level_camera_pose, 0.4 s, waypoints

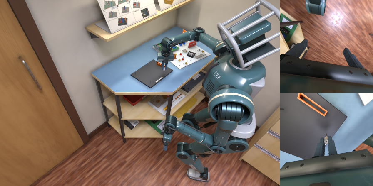R 169 825 1028, 0 100 0, 100 0 2, 12. L 158 1027 541, 0 100 0, -31 0 -95, 110. Base. Camera 1697, -1 73 68, 100 2 0
R542706507500600500600500502012 L539757385500600500469500405110 B500500500

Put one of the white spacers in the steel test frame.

R542709507500600500600500502006
